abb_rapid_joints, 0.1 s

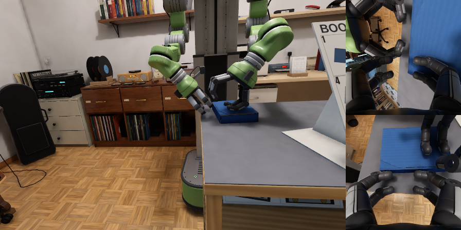R joints -2 -21 78 31 77 -114 30, 455 -26 21, -11 64 -76, 99 17 0, 40, tips 18 -28 130, 18 28 130, -18 28 131, -18 -28 131. L joints -4 -14 59 56 73 -110 -36, 518 12 57, 11 -62 -78, -14 76 -63, 38, tips 18 26 130, 18 -28 130, -18 -28 131, -18 28 130. Torso joints 697. Base. Camera 1113 0 229, -92 -23 -33, -22 97 -7
T_ROB_R: MoveAbsJ [-1.7,-21.0,77.6,30.6,77.4,-114.1,29.8], vmax, fine, tool0;
T_ROB_R: g_MoveTo 39.5;
T_ROB_R: Set_thumb [18.4,-27.8,130.4];
T_ROB_R: Set_index [18.4,27.7,130.4];
T_ROB_R: Set_middle [-18.4,27.7,130.7];
T_ROB_R: Set_ring [-18.4,-27.9,130.8];
T_ROB_L: MoveAbsJ [-4.1,-13.8,59.2,55.9,73.2,-109.8,-36.5], vmax, fine, tool0;
T_ROB_L: g_MoveTo 37.8;
T_ROB_L: Set_thumb [18.5,25.9,129.7];
T_ROB_L: Set_index [18.4,-27.9,130.4];
T_ROB_L: Set_middle [-18.4,-28.2,130.9];
T_ROB_L: Set_ring [-18.4,28.3,130.4];
Set_torso [697.2];
Set_base [0.0,0.0,0.0];

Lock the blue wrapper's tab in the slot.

T_ROB_R: MoveAbsJ [-1.7,-21.1,77.7,30.7,77.5,-114.1,29.8], vmax, fine, tool0;
T_ROB_R: g_MoveTo 40.2;
T_ROB_R: Set_thumb [18.4,-27.9,130.5];
T_ROB_R: Set_index [18.4,27.9,130.5];
T_ROB_R: Set_middle [-18.4,27.6,130.8];
T_ROB_R: Set_ring [-18.4,-28.2,130.9];
T_ROB_L: MoveAbsJ [-3.9,-14.3,59.4,56.2,73.8,-109.6,-36.8], vmax, fine, tool0;
T_ROB_L: g_MoveTo 41.3;
T_ROB_L: Set_thumb [18.4,29.0,130.8];
T_ROB_L: Set_index [18.4,-28.1,130.3];
T_ROB_L: Set_middle [-18.4,-28.4,130.6];
T_ROB_L: Set_ring [-18.4,28.2,130.6];
Set_base [0.1,0.0,0.0];
